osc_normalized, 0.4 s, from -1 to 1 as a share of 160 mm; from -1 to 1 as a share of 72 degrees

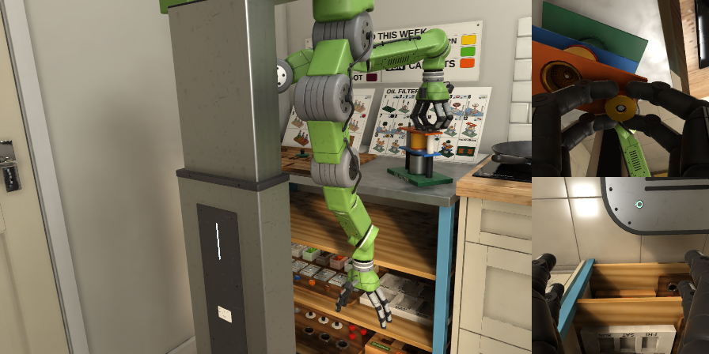R 211 -181 514, 0 0 -100, 0 100 0, 126, tips 18 -74 147, 18 74 147, -18 74 147, -18 -74 147. L 494 -260 1025, 0 0 -100, -35 -94 0, 5, tips 18 12 131, 18 -10 131, -18 -10 131, -18 10 131. Base. Camera -815 -719 1247, 73 63 -25, 64 -76 -6

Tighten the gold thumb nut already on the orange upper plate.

[0.000, 0.000, 0.000, 0.000, 0.000, 0.000, -1.00, 0.000, 0.000, 0.000, 0.000, 0.000, 0.000, 0.000, 0.000, 0.000, 0.000, 0.000, 0.000, -0.004, 0.000, 0.000, 0.002, -0.002, -0.021, 1.00, 0.000, -0.034, -0.026, 0.000, 0.046, -0.037, 0.000, 0.041, -0.036, 0.000, -0.065, -0.037, 0.000, 0.000, 0.000]
